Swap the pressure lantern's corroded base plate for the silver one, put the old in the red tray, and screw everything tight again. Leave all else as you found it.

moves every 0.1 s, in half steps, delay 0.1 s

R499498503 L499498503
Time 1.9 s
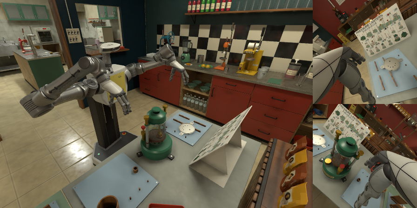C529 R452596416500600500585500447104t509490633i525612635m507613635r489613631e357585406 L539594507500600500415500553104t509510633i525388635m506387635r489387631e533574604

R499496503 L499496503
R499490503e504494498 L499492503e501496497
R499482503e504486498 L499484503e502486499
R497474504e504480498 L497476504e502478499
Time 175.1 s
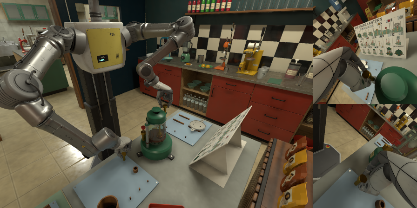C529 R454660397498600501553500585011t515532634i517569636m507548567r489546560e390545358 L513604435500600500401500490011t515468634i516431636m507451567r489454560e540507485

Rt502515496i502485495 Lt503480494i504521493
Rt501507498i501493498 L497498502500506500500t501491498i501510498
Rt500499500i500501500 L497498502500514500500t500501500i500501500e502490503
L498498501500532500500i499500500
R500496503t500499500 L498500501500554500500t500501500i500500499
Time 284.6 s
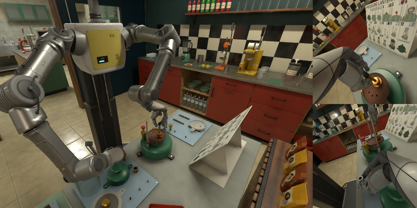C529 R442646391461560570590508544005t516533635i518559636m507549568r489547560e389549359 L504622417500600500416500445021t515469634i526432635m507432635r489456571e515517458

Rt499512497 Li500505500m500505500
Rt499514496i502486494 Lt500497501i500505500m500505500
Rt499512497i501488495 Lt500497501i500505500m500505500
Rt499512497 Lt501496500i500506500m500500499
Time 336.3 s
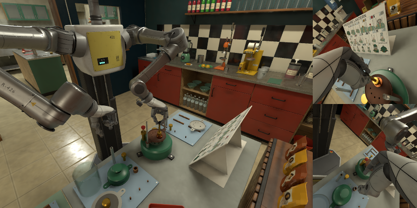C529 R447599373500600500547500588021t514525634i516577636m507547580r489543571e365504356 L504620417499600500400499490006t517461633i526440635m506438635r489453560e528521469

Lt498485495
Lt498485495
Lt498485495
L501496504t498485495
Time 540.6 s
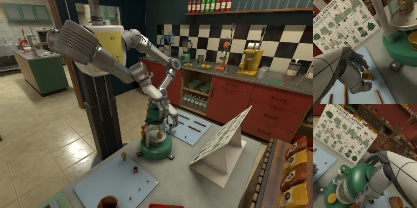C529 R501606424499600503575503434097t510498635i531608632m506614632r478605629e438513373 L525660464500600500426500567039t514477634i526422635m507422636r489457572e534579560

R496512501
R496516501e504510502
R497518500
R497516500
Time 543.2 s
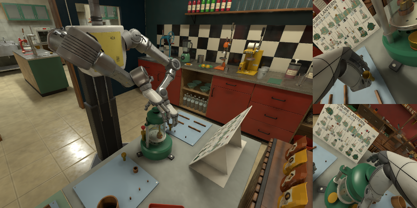C529 R500611424499600503575503433104t507475626i525627626m506633621r488628623e439517373 L525660464500600500426500567020t515469634i525432636m506433636r489456565e534579560

R497486500m500497502 Lt501486497r500499497
R497468500m500497502 Lt501486496m500509496r500499497
R497444500m500497503e493452498 Lt501485496
R497422500m500497502e489432499 Lt501485496r500499499
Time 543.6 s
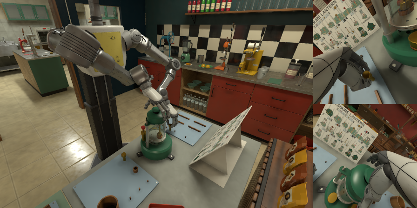C529 R500608424499600503575503433104t507475626i525627626m506630624r488628623e438515373 L525660464500600500426500567020t515469634i525433635m507433636r489455562e534579560

R485422491m500497502e474436492 Lt501485496r500499499
R464444472e453454478 Lt501485496i499507498
R445472452e435476464 L497486500t501484495
R431502437498500501500e423500456 L496466498t501484495
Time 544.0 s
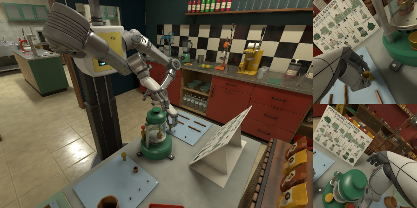C529 R497593421499600503575503433104t507475626i525627626m506627626r488628623e432502371 L525660464500600500426500567020t515469634i525433635m507433636r489454560e534579560

R425520432e415514455 L496440495502498499500t501484495m499510496
R425522432499500498500e407516458 L494416492500496500500t501483495i499508497
R426520433e405512465 L492404486500488500500t500483495
R427520435 L485398474500478500500t500483495
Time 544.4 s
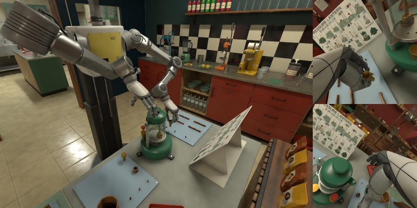C529 R482595406499600502575502434104t507475626i525627626m506626626r488628623e413503361 L525648463500600500425500566020t515469634i526433635m506433636r489454560e537574560

R427522435498500501500 L480398465502472499500t500483495e513500435
R426522431497502500500 L481400462502470499500t500483495e512502420
R426522431 L481400462502468499500t500483495e510502411
R426520433 L481398462502468499500t500483495e505502405
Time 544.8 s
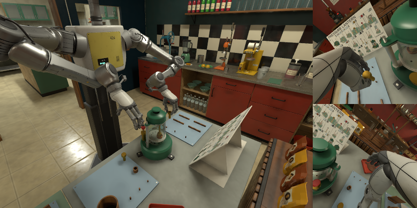C529 R467600392500600501575501433104t507475626i525627626m506626626r488628623e390506355 L522626457500600499413500550019t515469634i526433635m506433635r489454560e540573549

R432518441 L482402463502470499500t500483495e503494402
R441516450497500500500 L482412466501474502500t500483495e527438398
R451512457 L483416468501476502500t500483495e554360390
R463510468 L486410465502470499500t500483495e551314383
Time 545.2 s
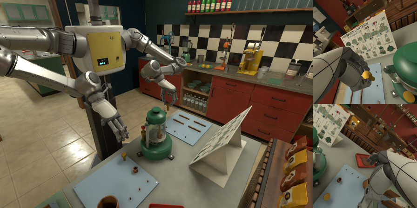C529 R452605378500600500575500433104t507475626i525627626m506626626r488628623e368507356 L518606448500600499405500530019t515469634i526433635m506433635r489454560e543568529

R474506477 L485402464502466499500t500483495e525312385
R484504489 L481404462503464500500t500483495e501338400
Re500498500 L479418460501464502500t500483495e483366412
L484468469501472502500t500483495e482418433
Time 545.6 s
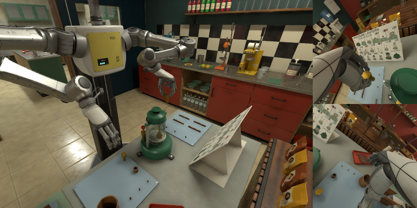C529 R446607372500600500575500433104t507475626i525627626m506626626r488628623e360506357 L515587440501600499400501506019t515469634i526433635m506433635r489454560e549531506

R501496504 L490520480501482502500t500483495e479466456
R502496503 L495538491500490500500t500483495e487484470
L500534500t500483495e492486483
L500520503t500483495e497490492
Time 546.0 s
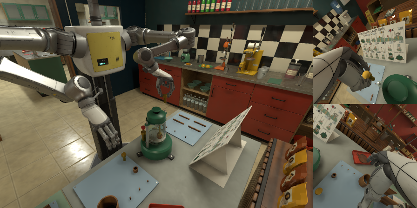C529 R446606372500600500574500433104t507475626i525627626m506626626r488628623e360506357 L512587434501600500400501490019t515469634i526433635m506433635r489454560e545519495

Lt499483495
Lt499483495
Lt499483495
L501498504t499483495
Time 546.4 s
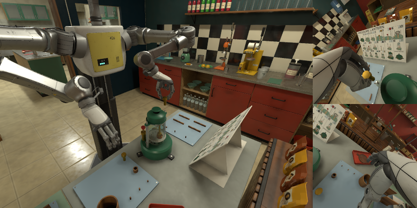C529 R446606372500600500574500433104t507475626i525627626m506626626r488628623e360506357 L512590434501600500400501490019t515469634i526433635m506433635r489454560e545518494

Lt499483495
R502498506 L501498504t499483495
R503498508 L500498507t499483495
L500498507t499483495m500510495
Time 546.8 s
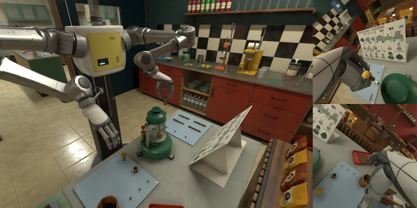C529 R446606372500600500574500433104t507475626i525627626m506626626r488628623e360506357 L512590435501600500400501490019t515469634i526433635m506433635r489454560e545518494

Lt499483495
Lt499483495
L500498503t499483495m500510496
Lt499483495i498507498
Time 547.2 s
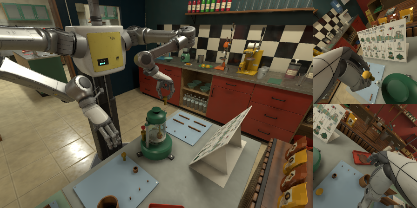C529 R446606372500600500574500433104t507475626i525627626m506626626r488628623e361506357 L512590435501600500400501490019t515469634i526433635m507433635r489454560e545518494

Rt500502501i500498502m500499501r500497501 Lt499483495
Rt501506504i500493506m500496504r499475504 Lt499483495
Rt501511505i500487508m500491506r499432488 Lt499483495
Rt501512505i500488507m500488507r500423459 Lt499483495
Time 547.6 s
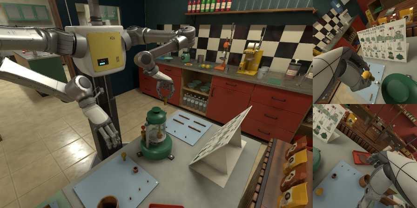C529 R446607372500600500574500433104t507479628i525623630m506624629r488612626e361506357 L513590435501600500400501490020t515469634i525433635m507433635r489454560e545518494

Rt501509504i500492504r502446451 Lt499483495
Rm500495503r502481462 Lt499483495
Rr501497484 Lt499483495
Rr500500493 Lt499484495
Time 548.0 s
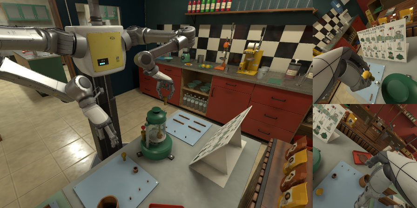C529 R446607372500600500574500433104t509490633i525612635m506614635r489543576e361506357 L512590435501600500400501490020t515469634i525433635m507433635r489454560e545518494

L501502504t498484495i499507498
L499514506t498483495e500492497
L499524506t498483495e494482489
L499528506t498483495
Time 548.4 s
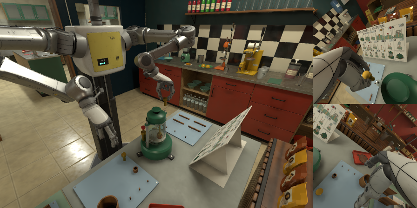C529 R446606372500600500574500433104t509490633i525612635m506613635r489543572e361506357 L513592435501600500400501490020t515469634i526433635m507433635r489454560e545518494

L499528506t498483495
L501522504t498483495
L501514504t498483495
Lt498483495
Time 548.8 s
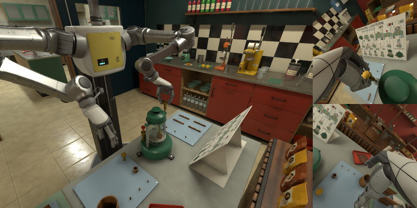C529 R446607372500600500574500433104t509490633i525612635m506613635r489543572e361506357 L513598436501600500400501490020t515469634i526433635m507433635r489454560e545519493

L500500503t498483495
Lt498483495
Lt498483495
Lt498483495
Lt498484495
L498498504t498484495
L497496502t498483495
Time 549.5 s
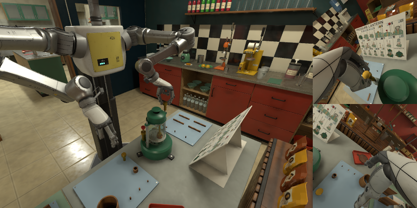C529 R446607372500600500574500433104t509490633i525612635m506613635r489543572e361506357 L513599436501600500400501490020t515469634i526433635m507433635r489454560e545520493

Lt498483495
L500498503t498483495
L500498503501500502500t498484495
Lt498484495
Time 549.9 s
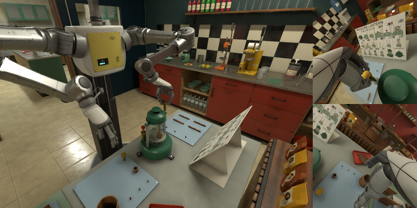C529 R446607372500600500574500433104t509490633i525612635m506613635r489543572e361506357 L512599435500600500400500490020t515469634i526433635m507433635r489454560e544520493

L501498504t498484495m499511495
Lt498484495
L501500504t498484495
L500502503t498483495
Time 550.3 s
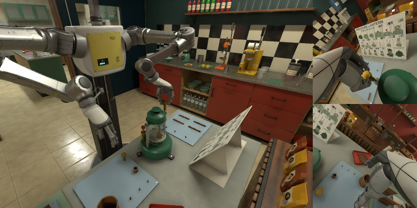C529 R446606372500600500574500433104t509490633i525612635m506613635r489543572e361506357 L513599436500600501400500490020t515469634i526433635m506434635r489454560e545520493

L500504503t498483495
L500506503t498483495
L500508503t498483495
L500512503t498484495
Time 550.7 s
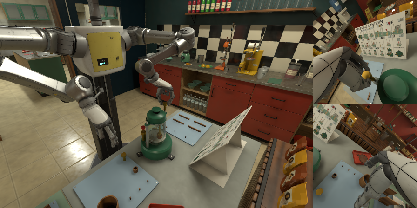C529 R446606372500600500574500433104t509490633i525612635m506613635r489543572e361506357 L513600435500600500400500490019t515469634i526433635m506434635r489454560e545521493

L501516504t497483496m500510496
L501512504t497483495
Lt497483495
L499500506t497483495
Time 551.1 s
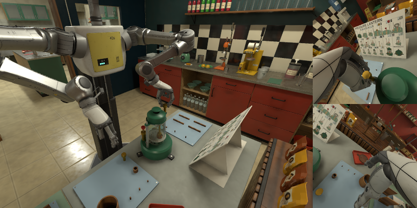C529 R446607372500600500574500433104t509490633i525612635m506613635r489543572e361506357 L513603435500600501400500490019t515469634i526433635m507434635r489454560e544523493

Lt497483495
Lt497483495
Lt497483495
L499500506500514500500t497484495
L499500506500536500500t497484495e509488518
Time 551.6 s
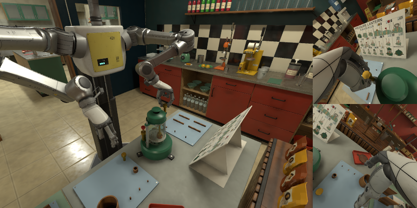C529 R446607372500600500574500433104t509490633i525612635m506613635r489543572e361506357 L513603435500600500400500492019t515469634i526433635m507434635r489454560e544523493

L501502504497562500500t497484495
L501502504497588500500t497484495e529472564
L501500504500602500500t497483495
L500500503500604500500t497484496e530474591
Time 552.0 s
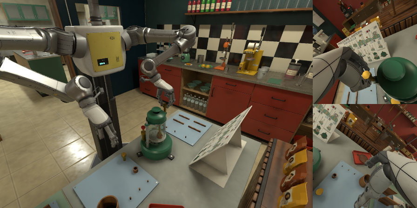C529 R446606373500600500574500433104t509490633i525612635m506613635r489543572e361506357 L513603435500600500415500552019t515469634i526433635m507434635r489454560e550517505

L500502503498606501500t497484495e525470594
L500500503498606501500t497484496
L501500504498606501500t497483496
L498502504498606501500t497484496e503456546
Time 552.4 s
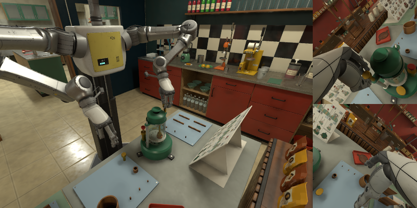C529 R446606373500600500574500433104t509490633i525612635m506613635r489543572e361506357 L513603435501600501468500595019t515469634i526433635m507434635r489454560e553511519

L498502504500606503500t497483495
L500502503500606503500t497483495
L500500503500606503500t496483495
L500500503498606501500t496484495e459438401
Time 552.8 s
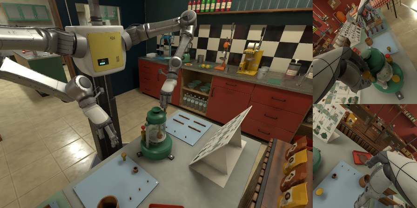C529 R446606373500600500574500433104t509490633i525612635m506613635r489543572e361506357 L513603435501600500546500589019t515469634i526433635m506434635r489454560e551498521

L498500501500606500500t496483495e461472401
L498500501501606502500t496483495e473512412
L498500504503606500500t496483495m500509496e486546430
L498500504502606499500t496483495e494566444
